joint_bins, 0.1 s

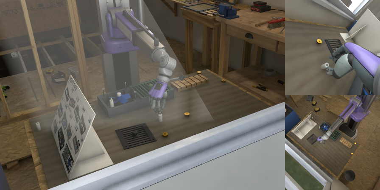R joints -8 83 211 -34 -65 68, 812 16 81, 0 0 -100, 64 -77 0, 28, tips 15 26 122, 24 69 123, 6 69 122, -9 31 78, -18 32 70. Torso joints 691. Base. Camera 2050 -363 870, -85 20 -48, 27 96 -7

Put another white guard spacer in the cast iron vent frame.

128 127 128 128 129 128 79 128 128 128 128 128 128 128 128 128 128 128 128 128 128 128 128 128 128 128
